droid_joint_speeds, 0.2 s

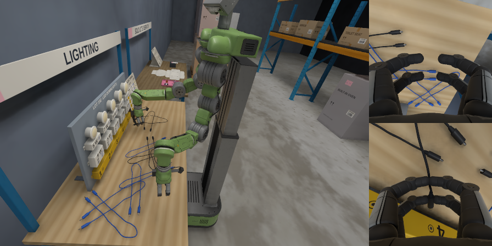R joints -5 0 49 36 149 101 25, 535 -159 840, 1 1 -100, -62 78 0, 0, tips 19 -8 132, 18 5 132, -18 11 129, -18 -11 130. L joints 57 -12 29 93 58 -144 -79, 273 489 918, 0 -1 -100, -17 98 -1, 22, tips 18 19 130, 18 -19 131, -18 -19 131, -18 19 131. Torso joints 823. Base. Camera 239 1014 1636, -5 -84 -54, -100 0 10

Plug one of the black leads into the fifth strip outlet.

[0.12, -1.01, 0.66, 0.75, -0.11, 0.38, 0.31, 1.00, 0.000, 0.000, 0.000, 0.000, 0.000, 0.000, 0.000, 0.000, 0.000, 0.000, 0.000, 0.000, -0.01, 0.00, 0.00, 0.00, 0.00, 0.00, 0.01, 0.82, 0.000, 0.000, 0.000, 0.000, 0.000, 0.000, 0.000, 0.000, 0.000, 0.000, 0.000, 0.000, 0.000, 0.000, 0.000, 0.00]
